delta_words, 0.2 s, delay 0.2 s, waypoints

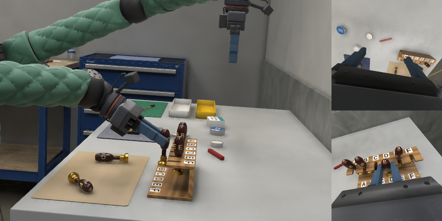R 7 261 1103, 86 50 -8, -9 -1 -100, 23. L 189 80 1360, 0 100 0, -13 0 -99, 110. Camera 362, 1 17 98, 100 -6 0

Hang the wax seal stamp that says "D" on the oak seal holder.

R right 20 up 1 near 1 close 22 L right 1 tipaway 0
